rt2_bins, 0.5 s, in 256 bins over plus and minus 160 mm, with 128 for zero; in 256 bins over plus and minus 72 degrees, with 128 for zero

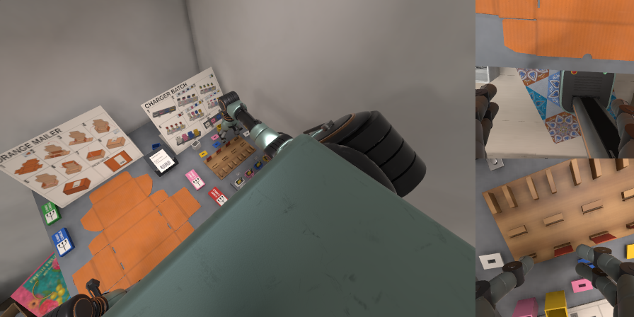R 520 -401 94, 0 1 -100, 26 96 1, 48, tips 0 -33 146, 12 32 147, -12 32 146. L 251 269 141, 0 0 -100, 0 -100 0, 126, tips 0 75 145, 12 -74 147, -12 -74 147. Base. Camera 100 -46 816, 36 -35 -86, -69 -72 0

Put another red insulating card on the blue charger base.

0 140 133 111 128 128 128 158 128 128 128 128 128 128 128 128 128 128 128 128 128 128 128 0 128 128 128 128 128 128 128 128 128 128 128 128
